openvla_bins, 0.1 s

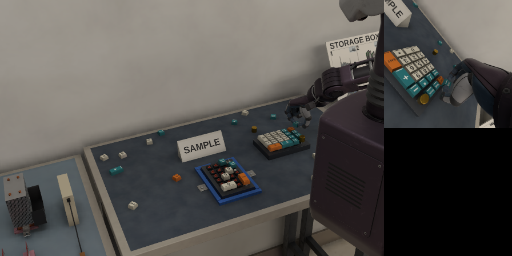R 307 -8 1358, 2 84 55, -59 -43 68, 7, tips 14 25 90, 15 51 91, 5 37 57, -8 34 51, -18 33 46. Base. Camera 758, -4 -85 -52

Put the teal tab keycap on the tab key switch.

109 135 118 126 106 114 0 128 128 128 128 128 128 128 128 128 128 128 128 128 128 128 128 128 128
